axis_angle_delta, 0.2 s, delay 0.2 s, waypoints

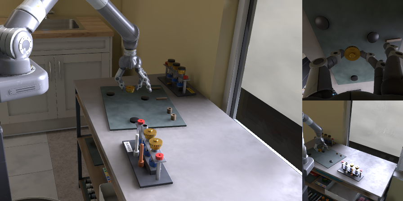R 636 52 92, 3 -1 -100, 82 -57 4, 43, tips 0 -35 176, 30 97 175, 0 31 178, -30 99 175. Base. Camera -284 -1272 759, 57 71 -42, 80 -60 6

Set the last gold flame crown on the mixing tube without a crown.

position: -4.4 -8.5 2.0; rotation: -0.47 0.87 -0.16 0.5; gripper: 2.8; thumb: 0.0 0.9 -0.2; index: 0.0 -0.3 0.1; middle: 0.0 -1.4 -0.4; ring: 0.0 -0.2 0.1
base: 0.0 0.0 0.0
